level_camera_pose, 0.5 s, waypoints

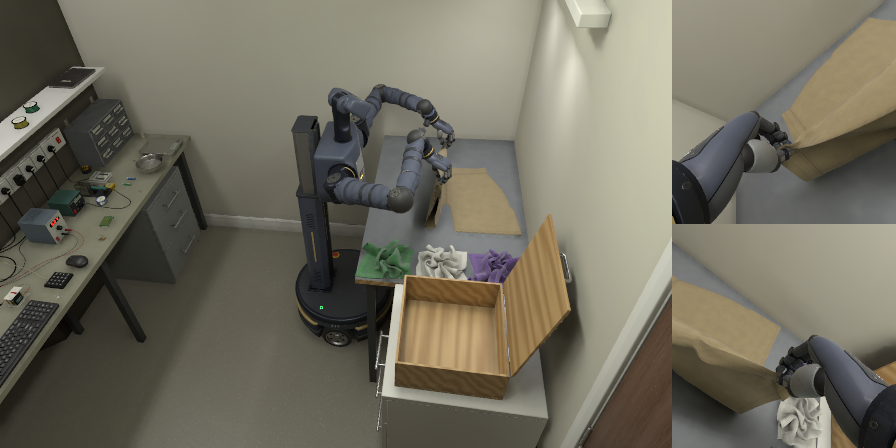R 347 1255 1651, 0 100 1, 98 0 -19, 0, tips 15 47 123, 22 59 125, 5 56 125, -12 53 122, -28 55 109. L 435 1360 2052, 0 100 0, -98 0 19, 0, tips 16 -49 122, 21 -63 126, 5 -62 123, -13 -59 122, -28 -61 109. Base. Camera 1517, -4 67 74, 100 7 0
R587814663500600501598500481000t500500500i500500500m500500500r500500500l500500500 L609840763500600500402500519000t500500500i500500500m500500500r500500500l500500500 B500500500

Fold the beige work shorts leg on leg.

R586814663t506533479i498482492m500488494 L608840764t504470480i499523491m500505498 B505500500
